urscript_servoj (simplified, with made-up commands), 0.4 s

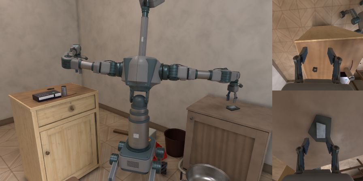R joints 83 86 -76 66 -89 82 -151, 411 -713 711, -1 -1 -100, -76 -65 1, 53. L joints 84 111 -55 95 99 -105 -45, 276 661 904, 0 0 -100, -53 -85 0, 63. Torso joints 163. Base. Camera -1252 -307 1234, 93 24 -28, 26 -97 1
right: servoj([1.4435, 1.4972, -1.3242, 1.1463, -1.5515, 1.4353, -2.6338])
right: rq_move(114)
left: servoj([1.4673, 1.9457, -0.9669, 1.6528, 1.7245, -1.8250, -0.7898])
left: rq_move(88)
set_torso([0.163])
set_base([0.000, 0.000, 0.0000])

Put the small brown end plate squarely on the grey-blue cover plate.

right: servoj([1.4631, 1.5740, -1.2876, 1.5136, -1.5732, 1.4987, -2.3386])
left: servoj([1.4183, 2.1174, -1.0581, 1.5261, 1.7626, -1.7365, -1.1272])
set_torso([0.164])
set_base([0.000, 0.000, 0.0002])
